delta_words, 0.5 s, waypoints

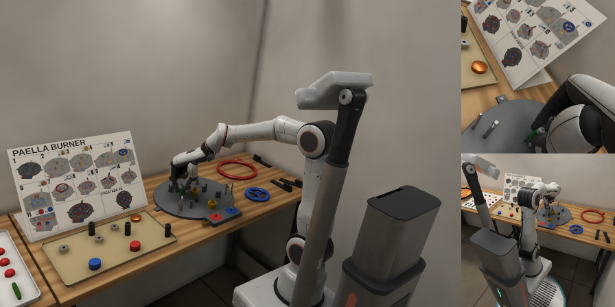R -116 699 1240, -5 100 -2, -97 -4 23, 0, tips 17 54 176, 23 83 177, 10 64 89, -14 61 79, -31 59 72. Base. Camera 760, 5 39 92, 99 -12 0

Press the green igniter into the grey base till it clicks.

R right 1 up 3 open 1t504516495i502485495m500500500r500500500l501499501 B500500500
